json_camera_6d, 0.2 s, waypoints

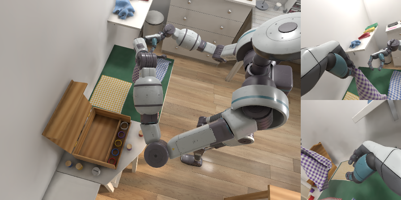R -31 -348 1506, -27 95 -15, -96 -28 -5, 29, tips 21 33 153, 30 83 155, 6 83 154. L -62 -286 1226, -11 8 99, 35 94 -3, 0, tips 19 -46 154, 30 -61 154, 5 -61 155. Base. Camera 1328, 9 -48 -87
{"right": {"position": [-0.031, -0.348, 1.506], "rotation": [0.092, -0.130, -0.987, -0.960, -0.276, -0.053], "gripper": 0.029, "thumb": [0.021, 0.033, 0.153], "index": [0.030, 0.083, 0.155], "middle": [0.006, 0.083, 0.154]}, "left": {"position": [-0.062, -0.286, 1.226], "rotation": [0.931, -0.341, 0.132, 0.348, 0.937, -0.033], "gripper": 0.000, "thumb": [0.019, -0.046, 0.154], "index": [0.030, -0.061, 0.154], "middle": [0.005, -0.061, 0.155]}, "base": [0.000, 0.000, 0.000]}

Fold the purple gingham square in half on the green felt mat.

{"right": {"position": [-0.031, -0.348, 1.506], "rotation": [0.092, -0.130, -0.987, -0.960, -0.276, -0.053], "gripper": 0.029, "thumb": [0.022, 0.033, 0.153], "index": [0.030, 0.084, 0.155], "middle": [0.006, 0.083, 0.154]}, "left": {"position": [-0.063, -0.284, 1.225], "rotation": [0.973, -0.222, 0.067, 0.227, 0.972, -0.064], "gripper": 0.000, "thumb": [0.022, -0.059, 0.150], "index": [0.029, -0.054, 0.152], "middle": [0.006, -0.058, 0.153]}, "base": [0.000, 0.000, 0.000]}
